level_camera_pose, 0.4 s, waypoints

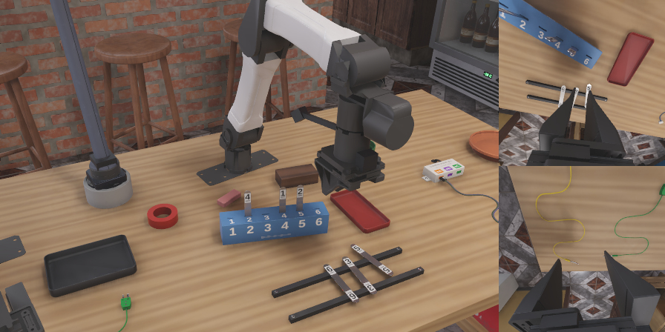R -335 520 416, 1 100 0, 81 -1 58, 75. L 145 513 752, 0 100 -2, 88 1 47, 22. Camera 641, 0 53 85, 100 1 0
R416630354501600500581499558075 L536628438500600498588501547022

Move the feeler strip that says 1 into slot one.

L519624443501600496597500523022
